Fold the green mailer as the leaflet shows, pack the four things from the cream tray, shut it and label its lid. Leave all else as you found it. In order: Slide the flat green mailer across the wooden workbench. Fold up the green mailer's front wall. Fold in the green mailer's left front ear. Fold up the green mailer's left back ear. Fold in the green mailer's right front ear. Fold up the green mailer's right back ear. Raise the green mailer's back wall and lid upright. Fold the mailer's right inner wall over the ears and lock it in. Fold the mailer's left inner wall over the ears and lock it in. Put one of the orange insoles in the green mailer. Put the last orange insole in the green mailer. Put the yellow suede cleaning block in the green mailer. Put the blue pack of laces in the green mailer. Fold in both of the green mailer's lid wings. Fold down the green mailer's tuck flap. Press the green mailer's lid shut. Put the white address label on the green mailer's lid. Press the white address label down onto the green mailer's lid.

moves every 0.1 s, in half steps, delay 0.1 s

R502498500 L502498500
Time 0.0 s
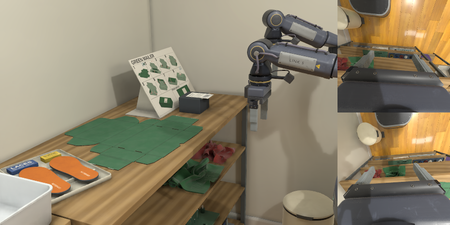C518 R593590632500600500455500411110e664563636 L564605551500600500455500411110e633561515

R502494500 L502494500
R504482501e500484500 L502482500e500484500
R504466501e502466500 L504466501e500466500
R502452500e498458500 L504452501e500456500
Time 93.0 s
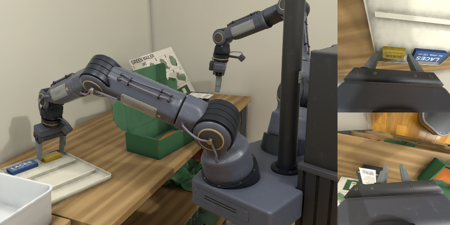C518 R545607671491599509478507403032e608521618 L385637580479596520430500429077e449554516

hold
L502498498
L502498498500500500479
hold
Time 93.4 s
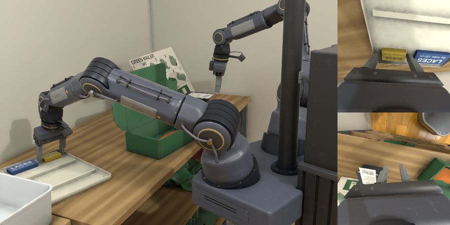C518 R545607671491599509478507403032e608521618 L384639581479596520430500429077e449555517

hold
hold
L502498498
hold
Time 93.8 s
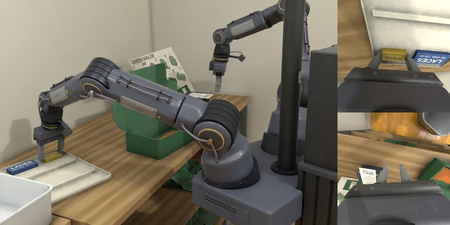C518 R545607671491599509478507403032e608521618 L384639581479596520430500429064e449555517

L502494498
L502474498
L502448498500500500490
L502422500e509476491
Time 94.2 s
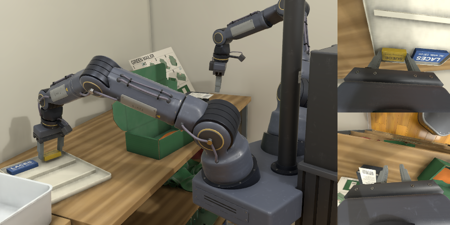C518 R545607671491599509478507403032e608521618 L385636581479596520430500429064e449554516

L502410500
L502440498
hold
L500498498
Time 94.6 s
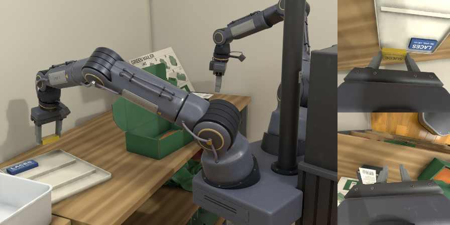C518 R545607671491599509478507403032e608521618 L385622581479596520430500429064e451548515

hold
hold
hold
L541496483
L582494465
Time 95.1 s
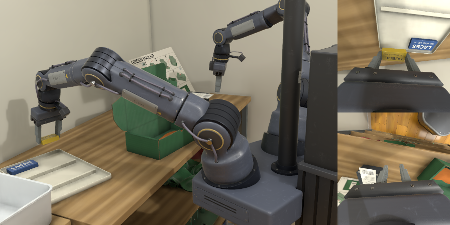C518 R545607671491599509478507403032e608521618 L385622581479596520430500429064e451548515

L599490455
L597492457500498498500
L594492460500496498500
L594488462
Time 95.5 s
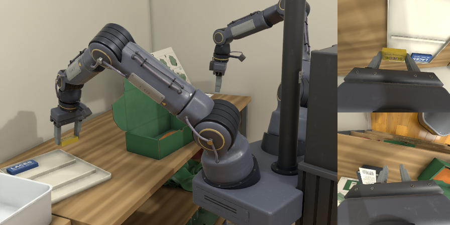C518 R545607671491599509478507403032e608521618 L406620571479596520431500428064e460532504

L598484465500496500500
L597484471
L598482479498496498500
L598480489498496498500
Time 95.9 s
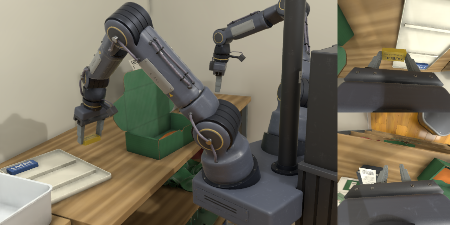C518 R545607671491599509478507403032e608521618 L427617565478595520432500426064e472520497

L598478507500496500500
L595478525500496500500
L591482543498496498500e514492518
L583488556500496498500e502500531
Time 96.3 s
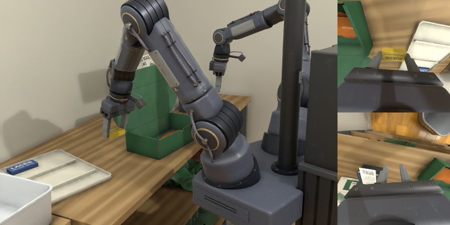C518 R545607671491599509478507403032e608521618 L446614566477595519435500424064e482513495

L580494563500496500500e498504546
L576498567500496500500
L571502568
L571510568502496500500
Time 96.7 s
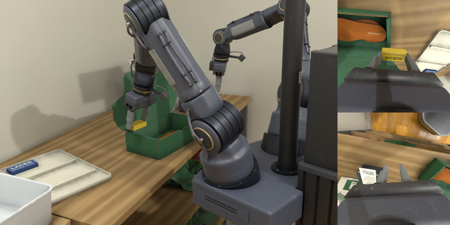C518 R545607671491599509478507403032e608521618 L465612582477596518437499422064e482513504

L566526562
L554542550500498500500
L532560529500498498500
L509570509
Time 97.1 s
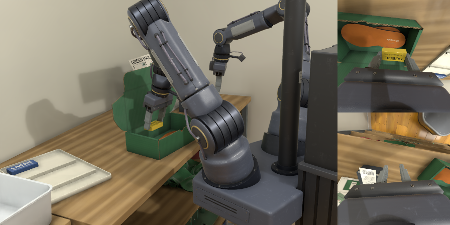C518 R545607671491599509478507403032e608521618 L478619595476596517439499421064e483516520

L500568498
L499556496e489522533
L501542496e490520527
L500530498e495514522
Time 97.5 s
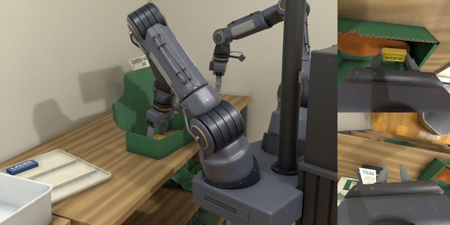C518 R545607671491599509478507403032e608521618 L479632595477596517440500420064e481521530

L500514498e498508512
L500504498e497504504
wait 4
L499498496
hold
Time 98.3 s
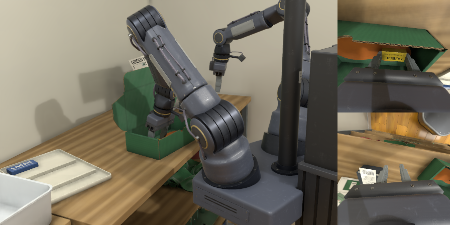C518 R545607671491599509478507403032e608521618 L479637595477596517440500420064e481523533

hold
L500500498
hold
L500500498500500502510
L500498498
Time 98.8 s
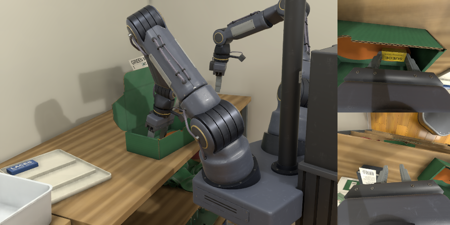C518 R545607671491599509478507403032e608521618 L478637595477596517440500420064e481523532

L500490498
L503452496
L501416494
L490406483
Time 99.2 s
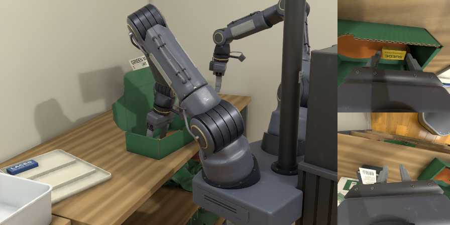C518 R545607671491599509478507403032e608521618 L478635595476596517440499420074e481521530

L474422468502502500500
L450446449504504503500
L434470435505504507497
L425482429507504507500
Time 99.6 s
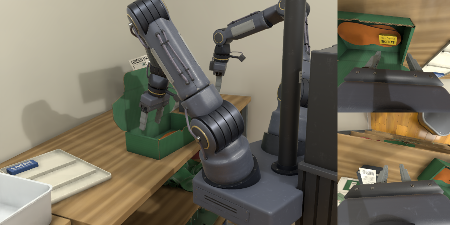C518 R546607671491599509478507403032e608521618 L473616589475595519438500421074e483514514

L421488429507504507500
L420494433505504507500
L418498436505504507500
L413504444505504509500
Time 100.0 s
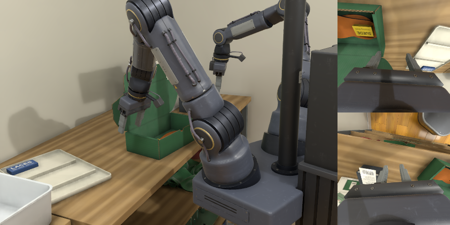C518 R545607671491599509478507403032e608521618 L455613574471593525436501423071e485511498

L412510452505506509500
L406516461507506507500e472518480
L403520471507504507500
L400522478505504509500
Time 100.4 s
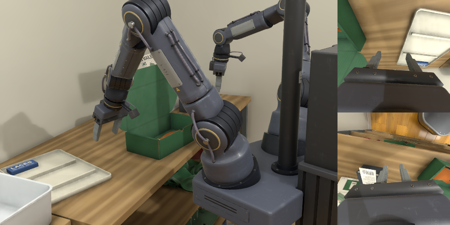C518 R545607671491599509478507403032e608521618 L436615563468590530432501426071e482513492

L403522487505504509500
L402522491505504507500
L398522494505502505500
L398520494
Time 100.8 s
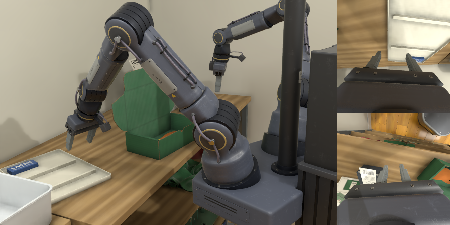C518 R545607671491599509478507403032e608521618 L414621560464587535430500428071e471520491

L402516493
L402514491
L402514491
L405512489
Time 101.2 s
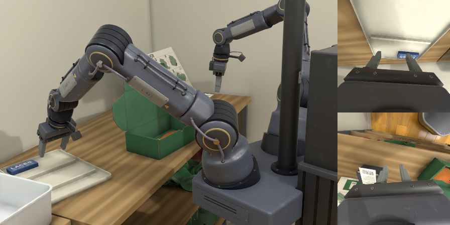C518 R545607671491599509478507403032e608521618 L391625559464586536430500429071e459533490

L417508489
L437504489e470552500
L461502493
L480500495
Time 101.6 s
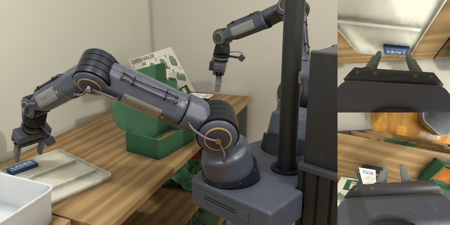C518 R545607671491599509478507403032e608521618 L374627557464586536430500429071e450546490

hold
hold
hold
hold
